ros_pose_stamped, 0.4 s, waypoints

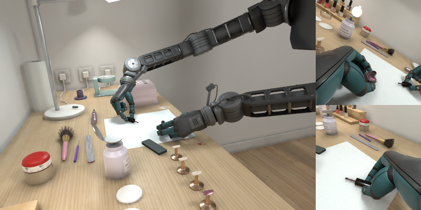R 651 -466 757, -4 42 -91, 100 9 -1, 3, tips 15 34 124, 16 60 125, 7 44 65, -10 41 57. L 618 -283 763, 18 -87 -45, -98 -20 0, 21, tips 15 -30 124, 23 -66 125, 7 -66 125, -10 -42 57. Base. Camera 1034 249 1067, -56 -76 -31, -79 61 -5
right_pose: {position: {x: 0.6510, y: -0.4660, z: 0.7569}, orientation: {x: -0.660, y: -0.720, z: -0.143, w: 0.160}}
right_gripper: {position: 0.0031}
right_thumb: {thumb_x: 0.0152, thumb_y: 0.0337, thumb_z: 0.1237}
right_index: {index_x: 0.0157, index_y: 0.0597, index_z: 0.1249}
right_middle: {middle_x: 0.0067, middle_y: 0.0439, middle_z: 0.0650}
right_ring: {ring_x: -0.0101, ring_y: 0.0413, ring_z: 0.0571}
left_pose: {position: {x: 0.6178, y: -0.2834, z: 0.7634}, orientation: {x: 0.660, y: -0.539, z: 0.405, w: 0.331}}
left_gripper: {position: 0.0213}
left_thumb: {thumb_x: 0.0151, thumb_y: -0.0301, thumb_z: 0.1235}
left_index: {index_x: 0.0226, index_y: -0.0665, index_z: 0.1247}
left_middle: {middle_x: 0.0068, middle_y: -0.0663, middle_z: 0.1247}
left_ring: {ring_x: -0.0101, ring_y: -0.0417, ring_z: 0.0569}
base: {forward: 0.0000, left: 0.0000, turn_left: 0.000}

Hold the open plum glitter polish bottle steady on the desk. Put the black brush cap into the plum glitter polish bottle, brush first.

right_pose: {position: {x: 0.6479, y: -0.4528, z: 0.7859}, orientation: {x: -0.610, y: -0.770, z: -0.157, w: 0.106}}
right_gripper: {position: 0.0000}
right_thumb: {thumb_x: 0.0154, thumb_y: 0.0365, thumb_z: 0.1227}
right_index: {index_x: 0.0159, index_y: 0.0571, index_z: 0.1240}
right_middle: {middle_x: 0.0067, middle_y: 0.0443, middle_z: 0.0643}
right_ring: {ring_x: -0.0101, ring_y: 0.0421, ring_z: 0.0570}
left_pose: {position: {x: 0.6175, y: -0.2835, z: 0.7624}, orientation: {x: 0.660, y: -0.539, z: 0.404, w: 0.332}}
left_gripper: {position: 0.0067}
left_thumb: {thumb_x: 0.0192, thumb_y: -0.0651, thumb_z: 0.1066}
left_index: {index_x: 0.0205, index_y: -0.0464, index_z: 0.1177}
left_middle: {middle_x: 0.0054, middle_y: -0.0463, middle_z: 0.1157}
left_ring: {ring_x: -0.0101, ring_y: -0.0423, ring_z: 0.0561}
base: {forward: 0.0000, left: 0.0001, turn_left: 0.000}
